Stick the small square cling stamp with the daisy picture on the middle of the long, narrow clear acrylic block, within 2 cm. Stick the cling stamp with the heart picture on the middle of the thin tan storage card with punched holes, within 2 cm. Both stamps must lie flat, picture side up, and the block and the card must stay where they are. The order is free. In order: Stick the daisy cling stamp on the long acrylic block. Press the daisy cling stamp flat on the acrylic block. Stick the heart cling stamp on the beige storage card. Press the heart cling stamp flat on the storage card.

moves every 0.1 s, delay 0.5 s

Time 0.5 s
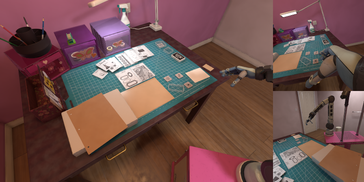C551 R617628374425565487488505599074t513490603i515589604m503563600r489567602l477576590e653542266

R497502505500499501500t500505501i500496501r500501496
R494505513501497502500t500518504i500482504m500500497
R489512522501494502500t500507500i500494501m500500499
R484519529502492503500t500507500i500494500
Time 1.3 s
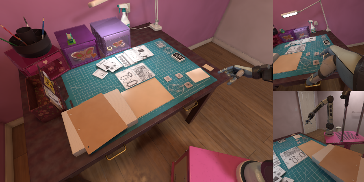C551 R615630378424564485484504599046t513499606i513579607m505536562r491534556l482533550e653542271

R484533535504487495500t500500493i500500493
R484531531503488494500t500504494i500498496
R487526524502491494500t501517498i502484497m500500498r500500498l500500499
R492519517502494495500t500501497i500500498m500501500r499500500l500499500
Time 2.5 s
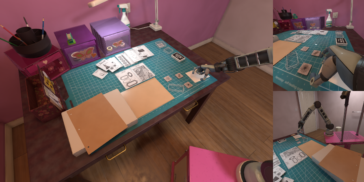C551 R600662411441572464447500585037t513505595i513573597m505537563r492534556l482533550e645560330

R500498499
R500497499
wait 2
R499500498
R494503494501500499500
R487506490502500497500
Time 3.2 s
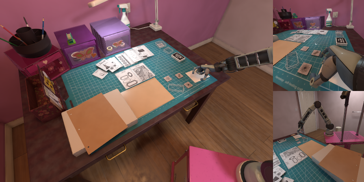C551 R600662411441572463447500585038t513505596i513574597m505537563r492534556l482533550e644560330

R481510487503500496500
R477512485503500495500
R479513485503501495500
R483513487503501496500
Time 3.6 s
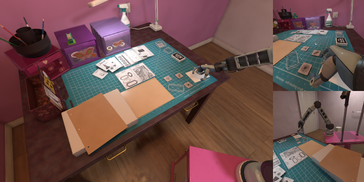C551 R600662411441572464448500585038t513505596i513574597m505537563r492534556l482533550e644560329

R488512491502500497500
R492512495
R497511497
R500508498
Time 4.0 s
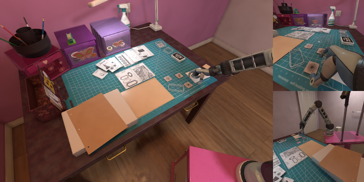C551 R591667405446577466447500585038t513505596i513574597m505537563r492534556l482533550e641558327

R500504500
R500501500
Ri499501500
Rt498500500
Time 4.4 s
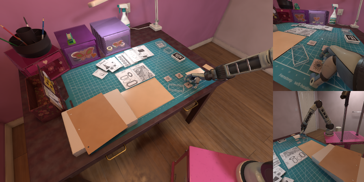C551 R587673403449580468448500585038t513505596i513574597m505537563r492534556l482533550e639559327

Rt499503497i499498496
R500501499t499503500i499498500e496501501
R500502499t499507500i500494500m500500498r500500498l500500498
Rt499509499i500491499m500500497
Rr500500497l501500498
Rm500500497l501500498
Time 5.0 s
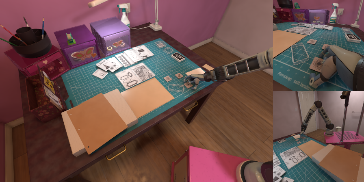C551 R587675402448580469448500585038t514504595i514573596m505537563r492534556l482533550e638560329

Rt499505498i500496498m500500497r500500498
Rr500500498l500500498
Rt500507497i501493496m500500497r500500498l500500498
Rt500507497r500500498
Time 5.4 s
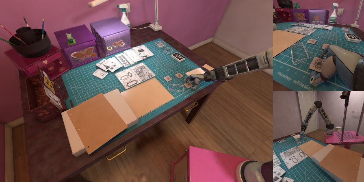C551 R587675403448580469448500585029t514511594i513567594m505537560r492534554l482533549e638560329

Ri501493498m500500498r500500498l500500498
R500498499t500505498i501496499m500500498r500500498
R500490499t499504499i500497500m500501499r500501499l500501499
R499482499500501500500
R497475497500505501500m500500501r500502500
R494473495500510503500t500503500l500500501
R492479494499514503500
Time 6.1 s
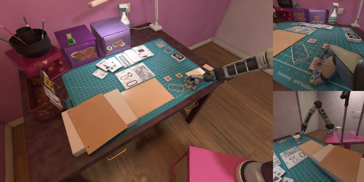C551 R587675402449580469448500585025t514513591i513565591m505537555r492533550l482533545e637560329

R490487492499516504500
R489490492499517504500
R490491492499517504500
R491491492499516504500
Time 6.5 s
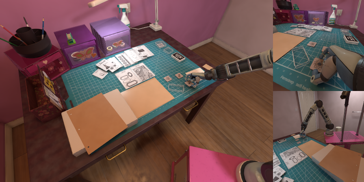C551 R586669402447579470451500587025t513514591i513566592m505538555r492534549l482534544e638557324

R491493493499515503500
R494494495500511502500
R496496496500507501500
R498497497500504501500
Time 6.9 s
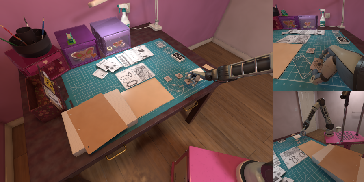C551 R582662400437576482472499596025t513514591i513565592m505537555r492535549l482534545e638552314

hold
hold
hold
hold
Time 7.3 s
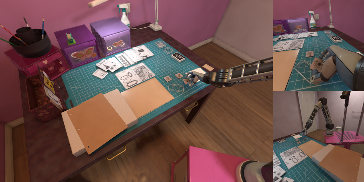C551 R578659398431572495493500600025t513514591i513565592m505537555r492535549l482534545e637550307

R493503498500500498500
R485506497500500496500
R480509497501501495500
R477512497501501494500
R479513496500501494500
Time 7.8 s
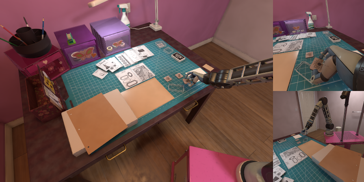C551 R578659397430572498496500600025t513514591i513565592m505537555r492535549l482534545e636549306

R483512497500501495500
R489511498
R494511498500500499500
R498510499501500499500
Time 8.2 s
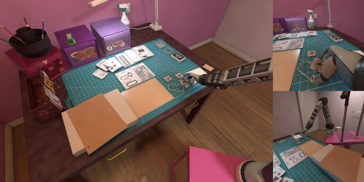C551 R572662396434575498497500600025t513513591i513565592m505537555r492535549l482534545e632550307

R499508499t501502500i500497499m500500501
R500504499500500500500t500501500i500499500m500500501
Rt500499500i500501500m500500499
Rt499498500i500503500m500500499
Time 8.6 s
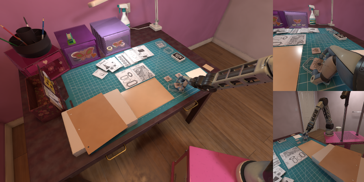C551 R565668395439579499498500600025t513513591i513565592m505537555r492535549l482534545e625552309

Rt498497501i499504500
Rt500495502i499505501
Rt500497502i499504502m500500501r500500501l500500501
Rt500498501m500500504r500498502l500499502
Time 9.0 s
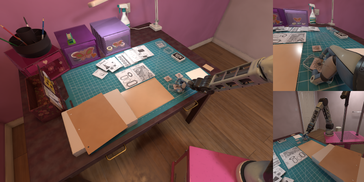C551 R564671395440580499498500600025t514513591i513565592m505537556r492535549l482534545e622554310

Rm500500505r500498503l500499503
Rm500500505r500498503l501499503
R500498499m500500504l501500503
R500497499r500500502
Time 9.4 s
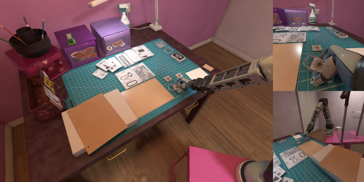C551 R564672395440580499498500600030t512510592i513569592m505537555r492535549l482534545e622554310

R500495499i500499500
R500492496r500500501
R500491492r500500501
R500493484
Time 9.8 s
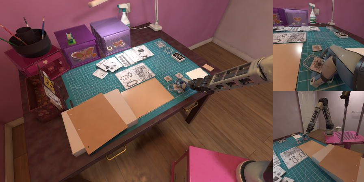C551 R564672395440580499498500600034t513508593i512572593m505537560r492533552l482533548e622554310

R501497480
R501503485r500501501
R500508492
R500509496
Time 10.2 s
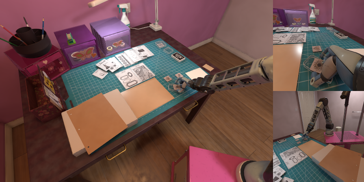C551 R564670395440580499498500600033t512508593i512571593m505537562r492533554l482533550e623553309

R500508498
R500508499
hold
hold
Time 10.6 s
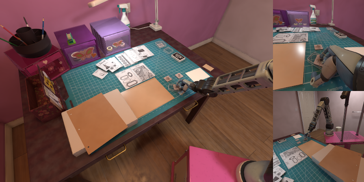C551 R564669388440580499498500600033t512508593i512571594m505537562r492533555l482533550e623551304

hold
R500507498i497501503
hold
R499508498i496501503
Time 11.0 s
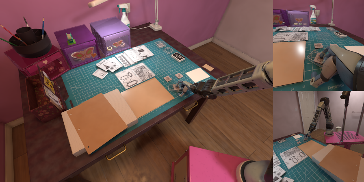C551 R564671388439580500498498600033t512508593i514571592m505537562r492534556l482533550e621552305

hold
Ri495502504
hold
R500507497
R500503497i494503504
R499497498t500498502i494505506
R500489501497499500500i495505505
R500483506498497501500t500497503i496507504
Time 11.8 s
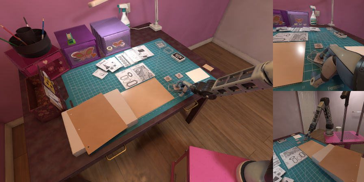C551 R564671388439580501498497600033t512508593i514570592m505537562r492534556l482533550e621552305

R500482517499493502500i499501500
R501485529499488503500t500499501i501498498
R502491537498485503500i502497497
R502495540498484504500
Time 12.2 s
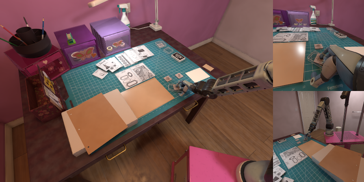C551 R564669388440580499498499600035t512507594i511573597m505537562r492534556l482533550e622551304

R503498541498483504500
R503499540499483504500
R502499537499484504500
R502498533499486503500
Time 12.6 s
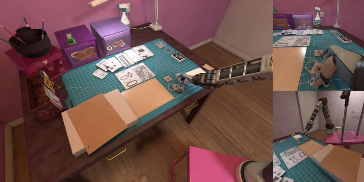C551 R565663397438578490485500599038t512505596i511575598m505537562r492534556l482533550e630551309

R502498525499490503500
R501498517499493502500
R500498509500496501500
hold
